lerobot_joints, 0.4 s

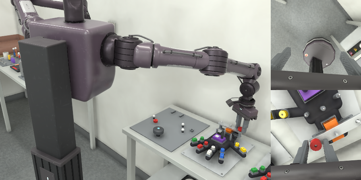R joints 81 64 -104 48 -70 12 -62, 471 -601 90, 0 0 -100, 66 76 1, 31. L joints 146 54 -139 117 -76 27 166, 424 286 315, 0 0 -100, 39 -92 0, 110. Torso joints 800. Base. Camera -679 -684 747, 79 45 -41, 50 -87 1
{"right_j1.pos": 80.6, "right_j2.pos": 63.6, "right_j3.pos": -104.4, "right_j4.pos": 47.6, "right_j5.pos": -69.6, "right_j6.pos": 12.2, "right_j7.pos": -62.3, "right_grip.pos": 28, "left_j1.pos": 146.4, "left_j2.pos": 53.7, "left_j3.pos": -139.5, "left_j4.pos": 117.1, "left_j5.pos": -76.1, "left_j6.pos": 26.5, "left_j7.pos": 165.7, "left_grip.pos": 100, "t1.pos": 799.6, "forward.pos": 0.0, "left.pos": 0.0, "turn_left.pos": 0.0}

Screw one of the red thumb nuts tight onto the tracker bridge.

{"right_j1.pos": 85.4, "right_j2.pos": 63.3, "right_j3.pos": -113.4, "right_j4.pos": 49.3, "right_j5.pos": -66.7, "right_j6.pos": 16.0, "right_j7.pos": -110.5, "right_grip.pos": 28, "left_j1.pos": 146.3, "left_j2.pos": 53.7, "left_j3.pos": -139.5, "left_j4.pos": 117.1, "left_j5.pos": -76.1, "left_j6.pos": 26.5, "left_j7.pos": 165.7, "left_grip.pos": 100, "t1.pos": 799.6, "forward.pos": 0.0, "left.pos": 0.0, "turn_left.pos": 0.0}
